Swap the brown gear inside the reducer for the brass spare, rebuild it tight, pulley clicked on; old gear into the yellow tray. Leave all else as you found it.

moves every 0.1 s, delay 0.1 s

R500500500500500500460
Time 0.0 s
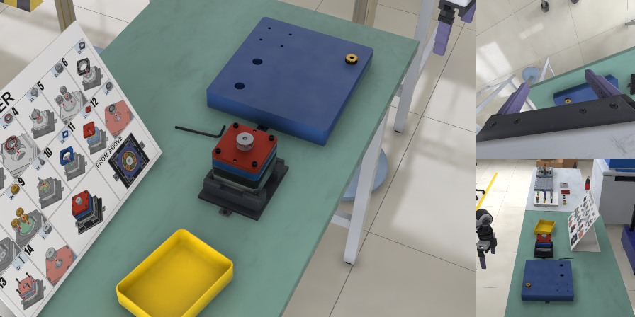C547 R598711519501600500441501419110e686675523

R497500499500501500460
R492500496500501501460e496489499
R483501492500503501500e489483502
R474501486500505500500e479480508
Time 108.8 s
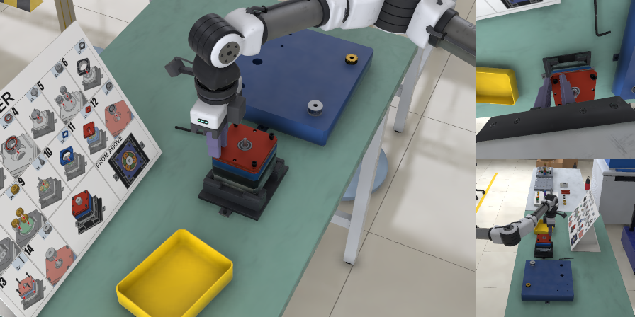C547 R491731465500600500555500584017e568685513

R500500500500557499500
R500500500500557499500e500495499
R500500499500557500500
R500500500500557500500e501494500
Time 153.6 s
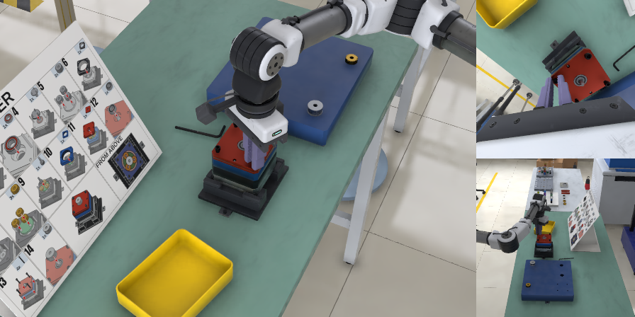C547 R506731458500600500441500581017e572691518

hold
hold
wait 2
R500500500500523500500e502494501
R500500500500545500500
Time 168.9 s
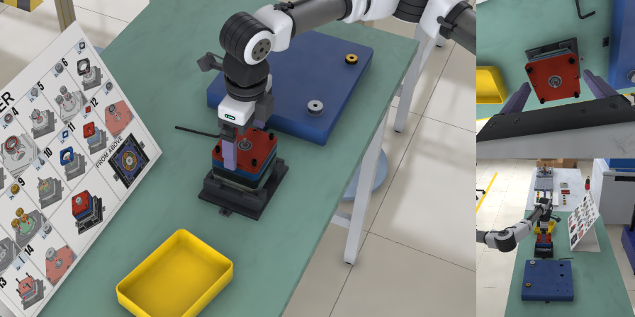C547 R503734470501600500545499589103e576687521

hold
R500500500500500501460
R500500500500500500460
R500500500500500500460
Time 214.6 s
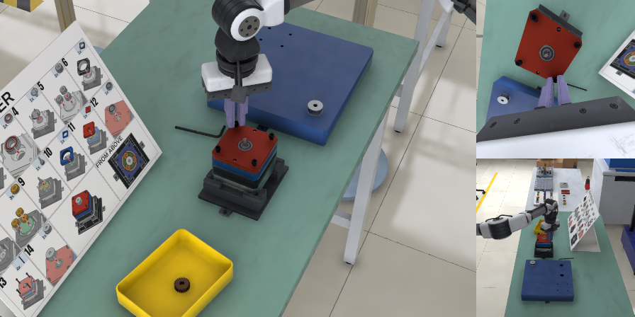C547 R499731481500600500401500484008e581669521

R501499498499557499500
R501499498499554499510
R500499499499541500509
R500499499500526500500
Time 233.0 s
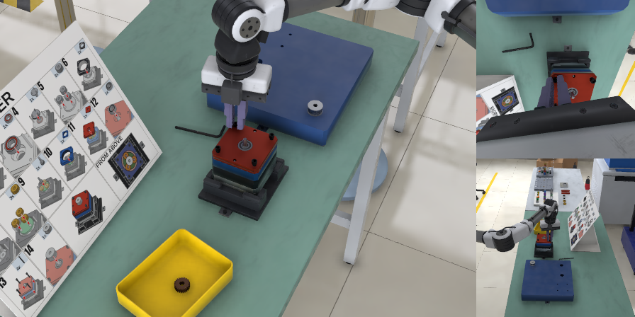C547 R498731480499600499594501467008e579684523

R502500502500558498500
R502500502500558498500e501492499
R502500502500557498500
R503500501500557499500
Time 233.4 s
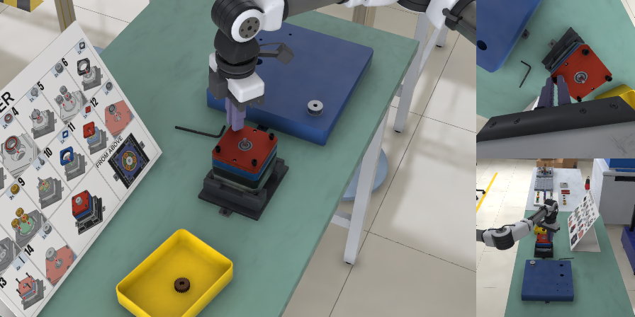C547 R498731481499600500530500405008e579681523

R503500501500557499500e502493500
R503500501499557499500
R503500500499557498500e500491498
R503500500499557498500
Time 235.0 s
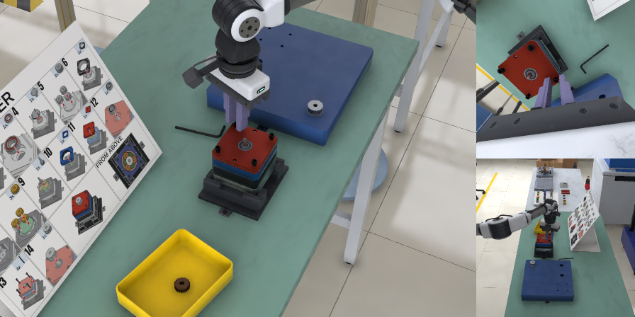C547 R499731481500600500432500573016e581669521

R500501500500500500500
hold
R500500500
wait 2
R500500500500477500500e500501500
R500500500501455500500
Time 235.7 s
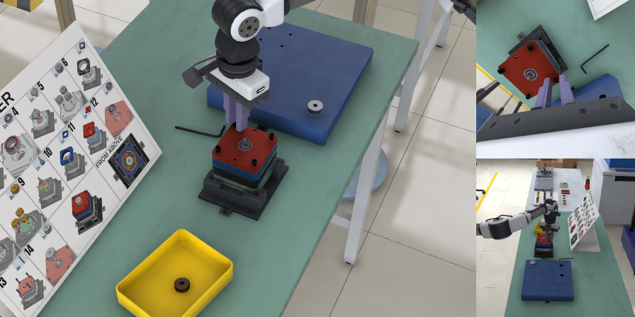C547 R499731481500600500430500572016e581669521

R500500500501444501500
R500500500500443501500e499512504
R500501501500443500500e499507502
R500500500500443500500
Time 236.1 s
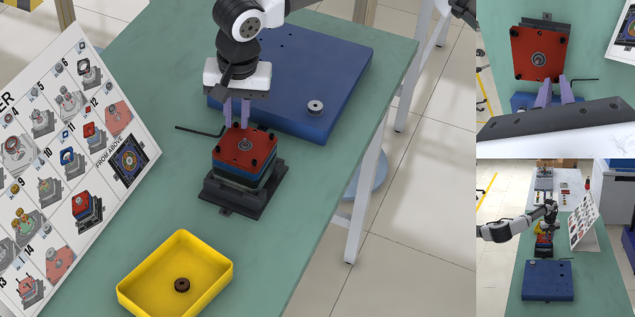C547 R499731481500600500400500490016e580673522

R500500500500443500500
R500500500500443500500e500508502
R500500500501443501500
R500500500501443500500
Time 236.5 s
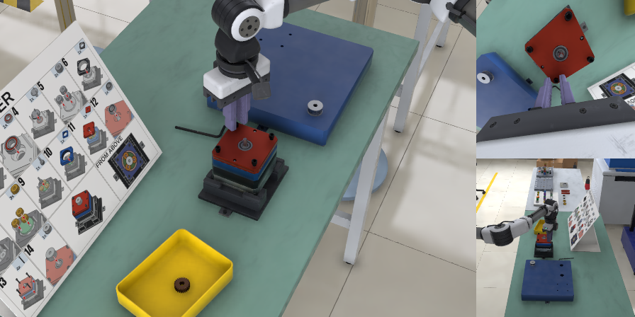C547 R499731481500600500439500421016e580677523

R500501500500443500500e499508501
R500501500500443500500
R501500500500442500500e500506501
R500500500500442500500
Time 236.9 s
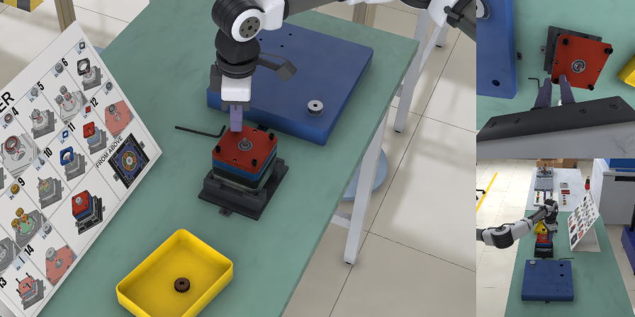C547 R499731481500600500506500400016e579680523

R499500500500443501500e500505501
R500500500500443501500
R501500500501443501500e498505500
R500500500501443500500
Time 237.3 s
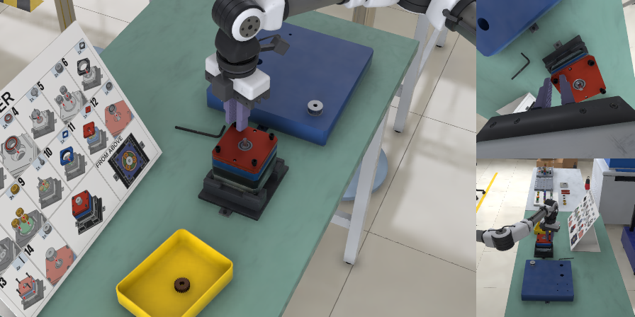C547 R499731481500600499577500436016e579683523

R500500500500443500500e499504500
R500500500500443500500
R500500500500443501500e499504500
R500500500500443501500
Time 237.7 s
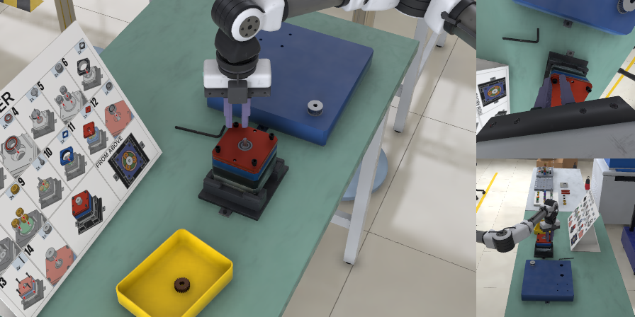C547 R499731481500600500599500512016e579685523

R500500500500443501500e501502501
R500500500500443500500
R500500500501443500500e500503500
R500501500500443501500
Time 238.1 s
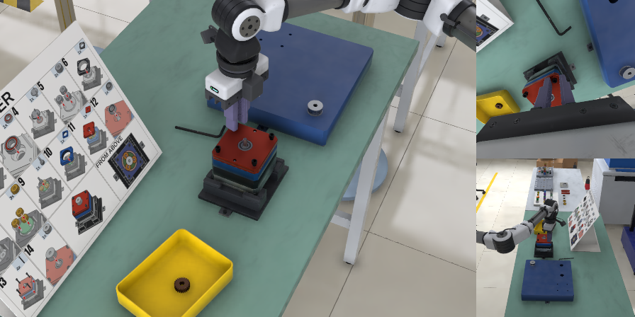C547 R499731481500600500559500581016e578686523

R500500500500443501500e501502501
R500500500500445501483
R500500500500458500500
R500500500500476500500
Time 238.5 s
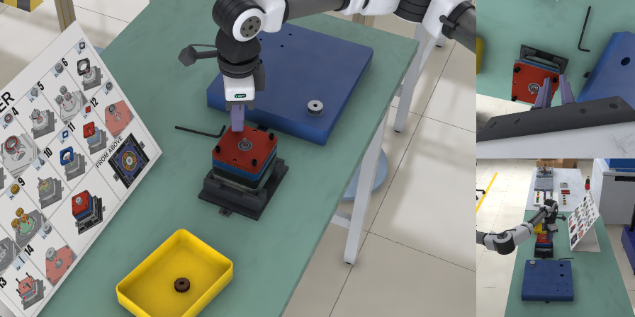C547 R499731481500600500484500599016e578688523

R500500500500509500500e499497499
R500500500500539500500
R500500500500555499500e501495500
R500500501500557499500
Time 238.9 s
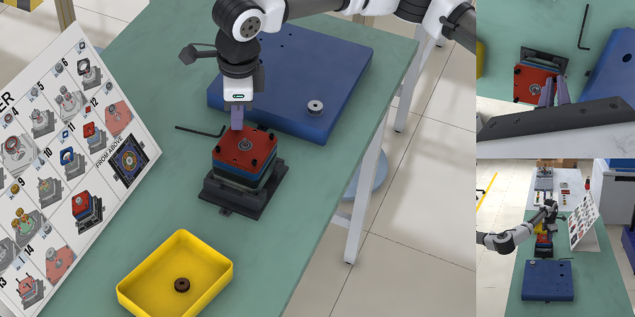C547 R499731481500600500508500600007e578688523

R500500501500557499500e501494500
R500500501500557500500
R500500501500557500500
R500500502500557499500e501495500
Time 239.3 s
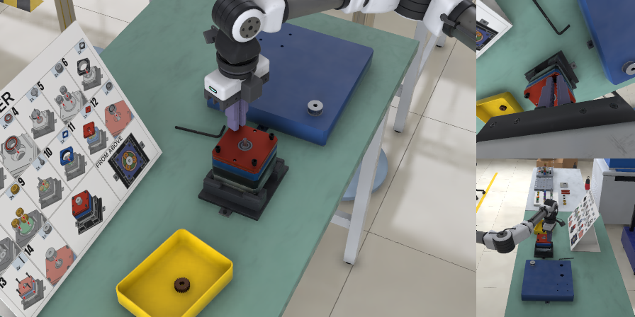C547 R499731481500600500578501563007e578686523

R500500502500558499500
R501500502500558499500e501493500
R501500502500557499500
R501500502500557499500e501495500
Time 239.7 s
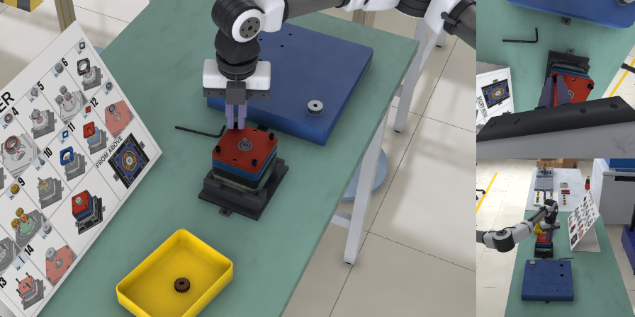C547 R498731480499600499599500486007e579685523

R502500502500557499500
R502500502500557499500e502492500
R502500502500557498500
R502500502500558498500e501492499
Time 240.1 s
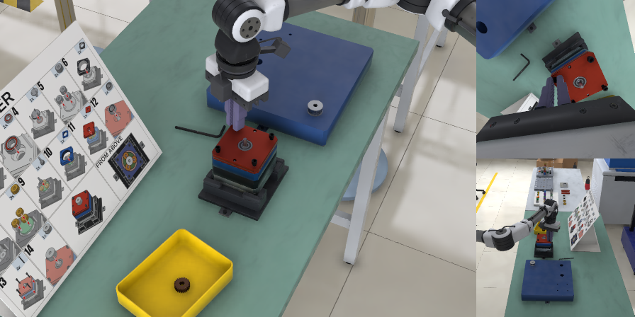C547 R498731481499600500558500418007e579683523

R502500501500558498500
R503500501500557499500e501491499
R503500501499557499500
R503500501499557499500e501491499
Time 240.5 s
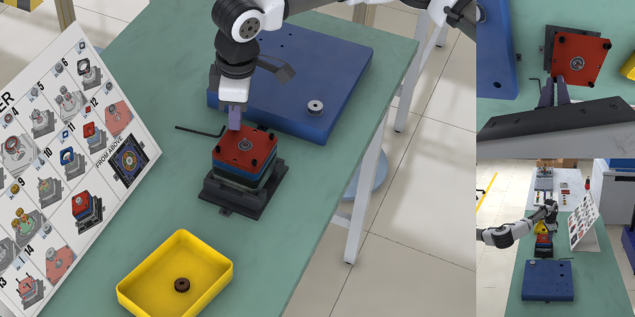C547 R498731481499600500470500405007e580679523

R503500500499557498500
R502500500499557498500e501491498
R502500500499557498500
R502500499500557499500e501490498
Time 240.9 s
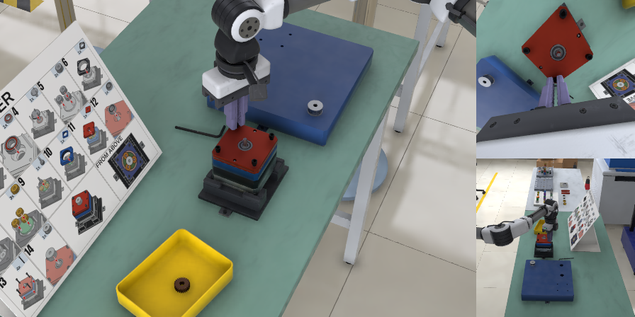C547 R498731481500600500415500448007e580677522

R502500499500557499500
R501500499499557499500e502489498
R501499499499557499500
R501499499500555500510e502488497
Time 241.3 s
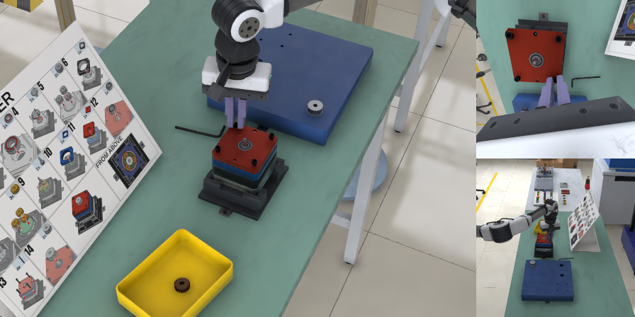C547 R499731481500600500407500537007e580672521

R501499499500542500500
R500499499500527500500
R500500500500513500500
hold
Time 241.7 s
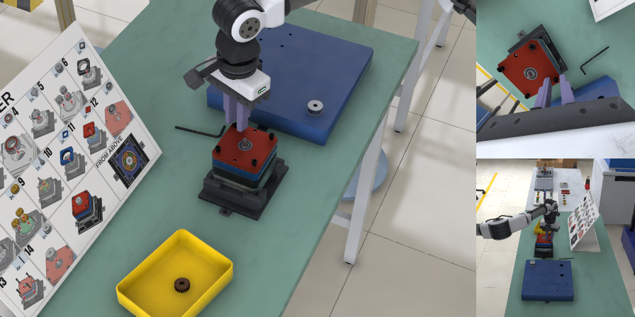C547 R499731481500600500432500573017e581669521

hold
hold
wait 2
R500500500500478500500e499502500
R500500500500455500500
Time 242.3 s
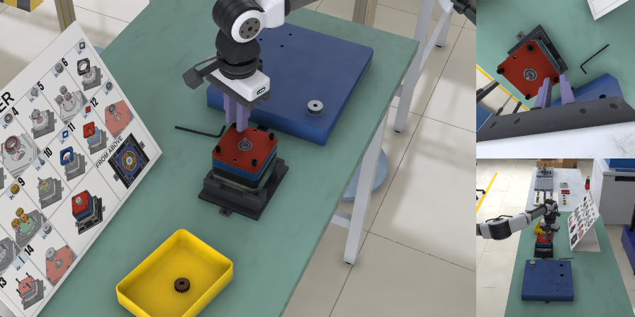C547 R499731481500600500432500573017e581670521

R500500500500443500500e499510503
R500500500500443500500
R500500500500443500500e499509502
R500500500500443501500
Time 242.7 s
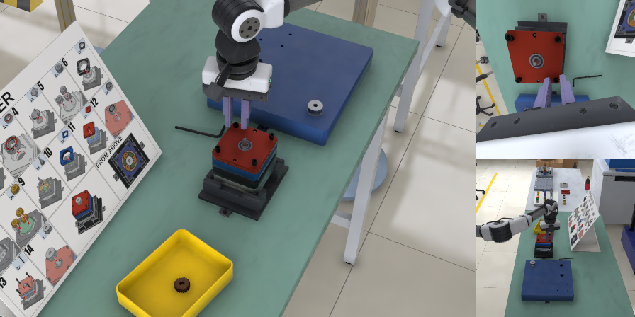C547 R499731481500600500401500511017e580673522

R500500500500443501500e499508502
R500500500500443500500
R500500500501443500500e498506500
R500501500501443500500
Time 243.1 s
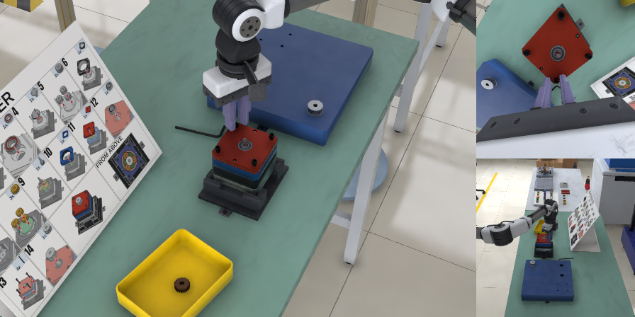C547 R499731481500600500431500427017e580678523

R500500500500443501500e499507501
R500500500500443500500
R500500501500443500500e498506500
R500500500500443501500
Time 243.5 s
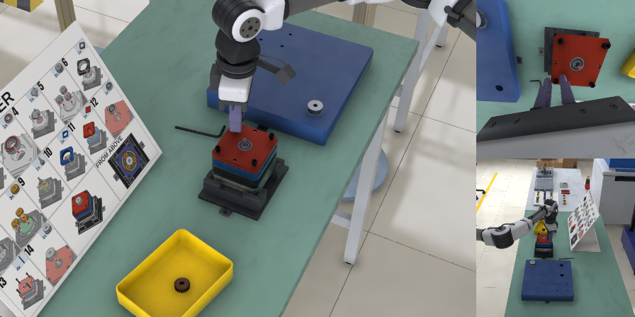C547 R499731481500600500506500400017e579681523

R500500500500442501500e500505501
R500500500501442500500
R500500500501443500500e498503499
R500500500500443501500
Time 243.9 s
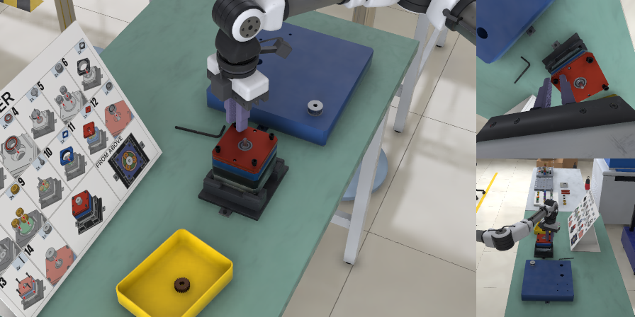C547 R499731481500600500570500429017e579683523

R500500500500443501500e500505501
R500500500500443500500
R500500500501443500500e498503499
R500501500500443501500
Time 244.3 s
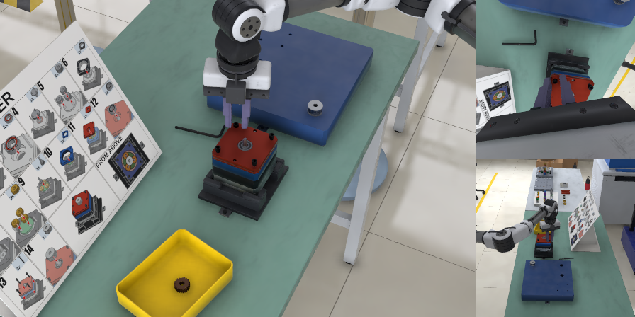C547 R499731481500600500599500513017e578686523

R500500500500443501500e501503501
R500500500500443500500
R500500500501443500500e500502500
R500501500500443500500
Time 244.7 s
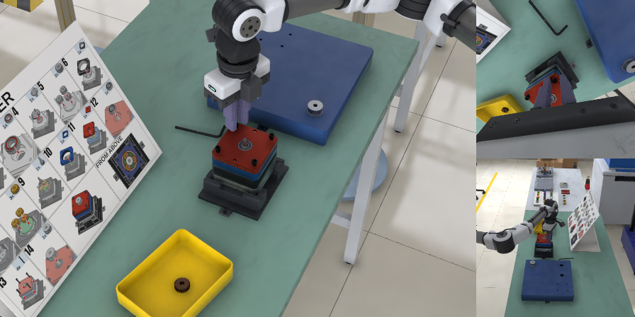C547 R499731481500600500567500575017e578687523

R500500500500443501500e501502501
R500500500500445501482
R500499500500457501500
R500500500500476500500
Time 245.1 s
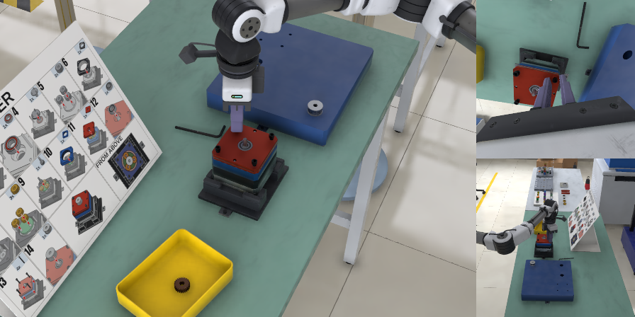C547 R499731481500600500484500599017e578689523

R500501500500510500500e499496499
R500500500500539499500
R500500500500554499500
R500500501500557500500e500496500
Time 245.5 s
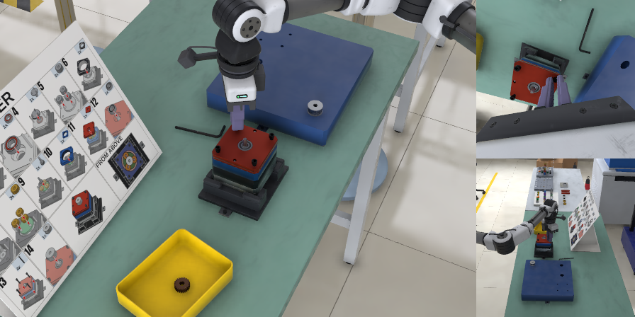C547 R499731481500600500507500600008e578688523

R500500501500558500500
R500500501500558500500e502495501
R500500501500557499500
R500500502500557499500e501495500
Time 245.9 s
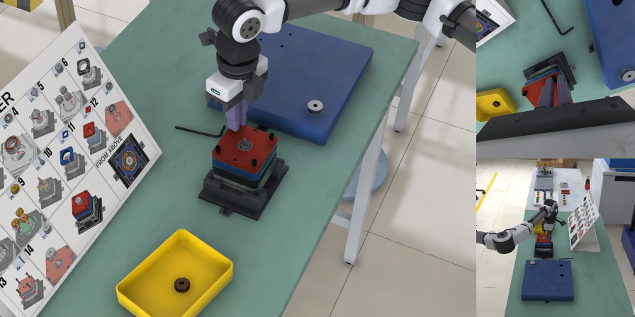C547 R499731481500600500571500570008e578687523

R500500502500557499500
R501500502500558500500e501493500
R501500502500558499500
R501500502500557499500e502492500
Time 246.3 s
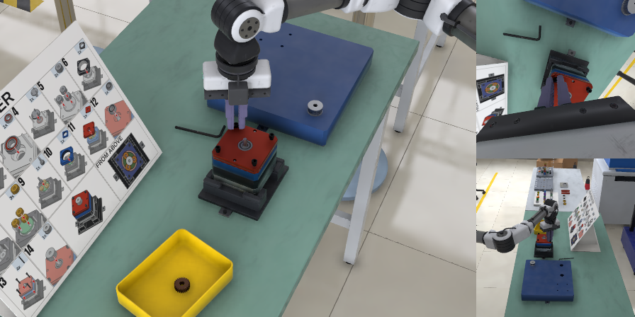C547 R498731480500600499600500497008e578685523

R502500502500557499500
R502500502501557499500
R502500502500557498500e500494499
R502500502500557498500
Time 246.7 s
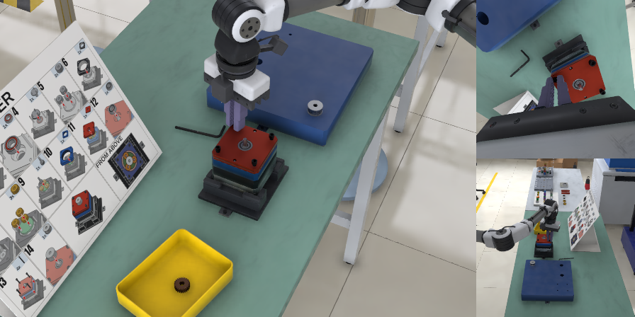C547 R498731481499600500558500419008e579682523

R502500501500558499500e502492500
R502500501500558499500
R501500501500557499500e501492499
R501500501499557499500
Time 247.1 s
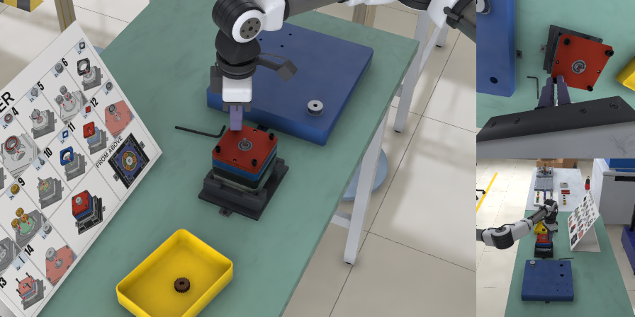C547 R499731481499600500490500401007e579680523

R501500501500557499500e502491499
R501500501500558499500
R501500501500558499500e502488498
R500500501500558500500
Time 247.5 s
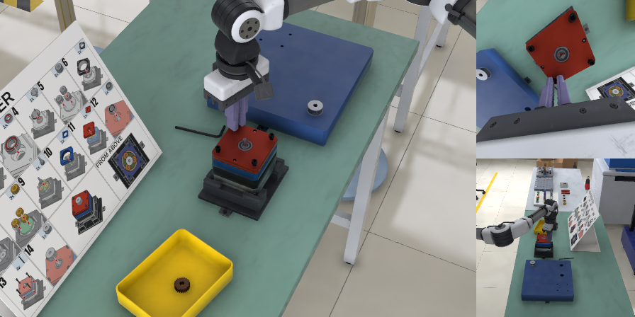C547 R499731481500600500415500447008e580676522

R501500501500558500500
R501500501500558500500e501490498
R501500501499558499500
R501500501499555499510e502487497
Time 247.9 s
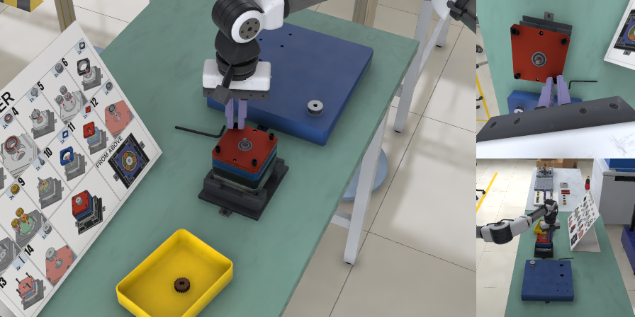C547 R499732481500600500401500516008e580674522

R501500500500543499509
R501500500500528500500
R500500500500514500500
hold
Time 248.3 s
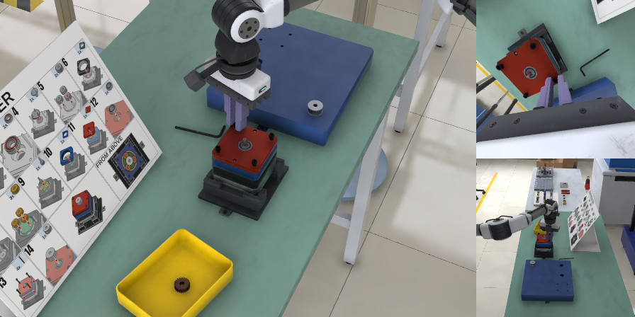C547 R499732481500600500430500572018e581670521

hold
hold
hold
hold
R500499500500494500500
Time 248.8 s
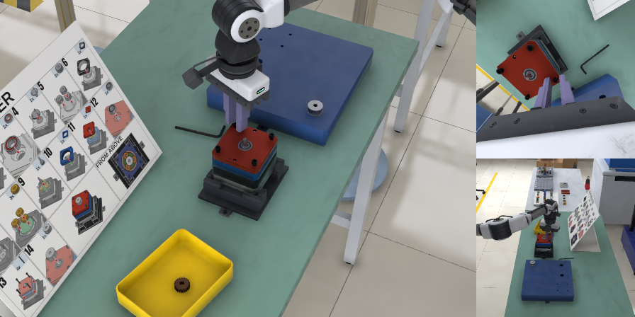C547 R499732481500600500431500573017e581670521

R500498500500486500500
R500496500500473500500
R500494500500461500500e500504501
R500492500500452500500e500503501
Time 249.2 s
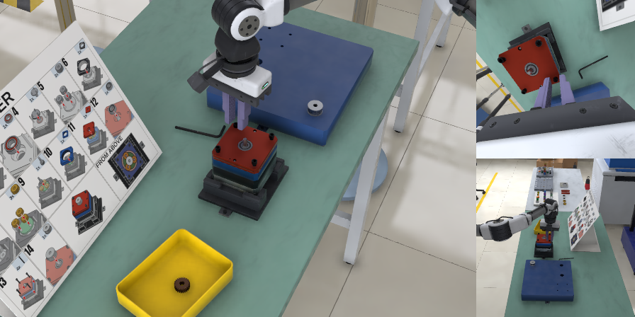C547 R499730481500600500414500551017e581671521

R500491500500448501500e499504501
R501491499500446501500e499507502
R501493499501446500500e499506501
R501495497501446500500e498505500
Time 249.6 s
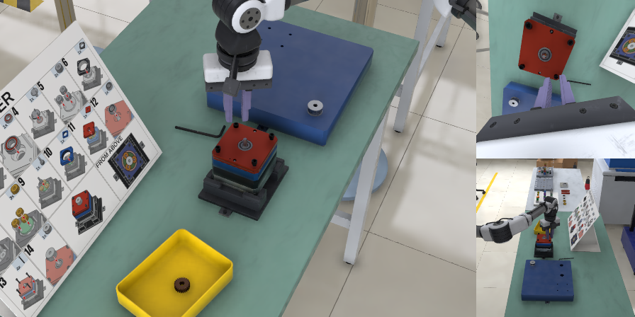C547 R499726481500600500404500470017e580673522

R501497494500447500500e498506500
R503499492500447500500e497508500
R503499490500446500500e496507499
R504500487500446500500e496507499
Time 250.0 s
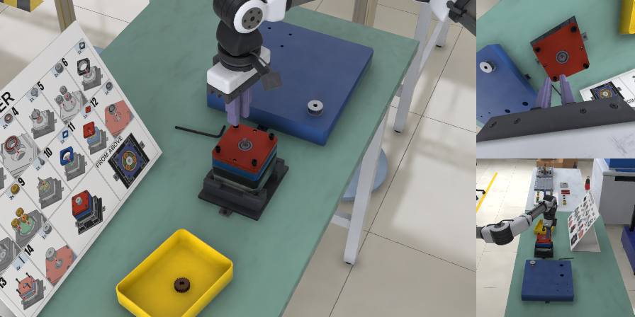C547 R500726478500600500443500418017e579676522

R505500485500446500500e495507498
R506500482500446501500e495507498
R506500480500446501500e496506498
R507501480500447501500e493506496
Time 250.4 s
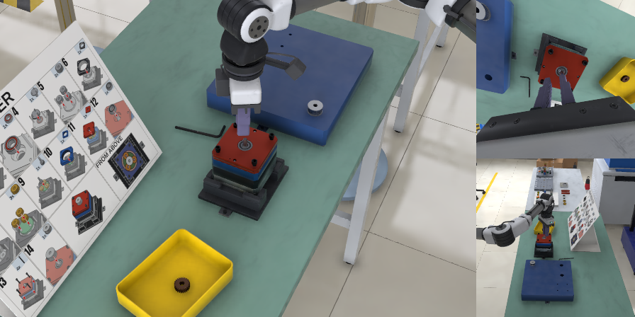C547 R502725471500600500527500404017e577679521

R506500481501447500500e494506496
R506500483501446500500e494506496
R505500484500446500500e494506496
R505500486500446500500e495506497
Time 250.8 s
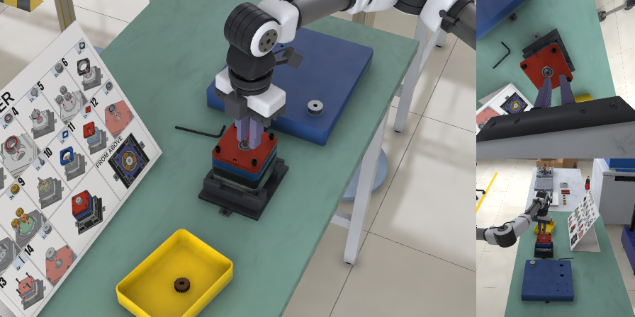C547 R505726463500600500586500449017e575682520

R504500488500447500500e495507497
R503501490500447500500e495507497
R502502491500446500500e496508498
R502504493500446501500e497509499
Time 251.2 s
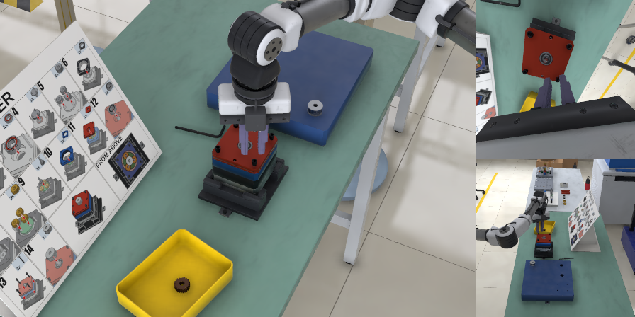C547 R506726459500600500597500524017e573684518

R502505495500446501500e498507499
R501506497500446500500e501498500
R500507499500446500500e501494500
R500506500500447501500e501498501
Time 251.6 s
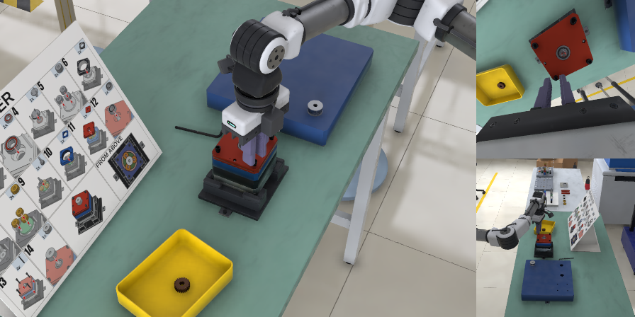C547 R506728457500600500561500579017e572686518

R500505500500447501500e500504501
R500504500500450500500e499507500
R500503500500454500500e499507500
R500503500500466500500
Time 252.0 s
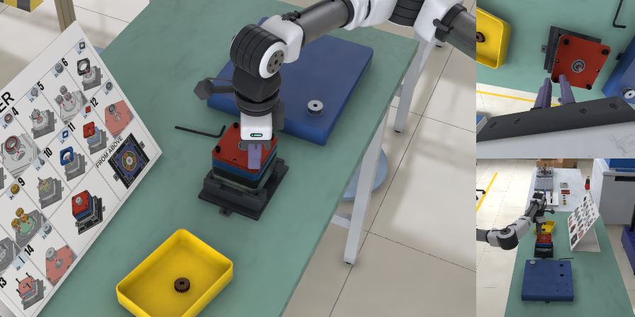C547 R506730457500600500492500600017e572686518

R500501500500478500483
R500500500500489500500
R500500500
hold
